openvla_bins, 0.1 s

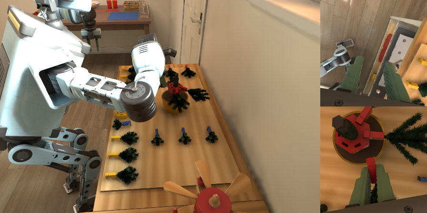R 16 -105 978, 30 69 66, 35 57 -75, 11. L -415 -363 1341, -1 80 60, 99 -9 13, 34. Base. Camera 700, 0 -79 -61

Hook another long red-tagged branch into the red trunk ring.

132 128 133 127 121 120 0 128 128 128 128 128 128 78 128 128 128
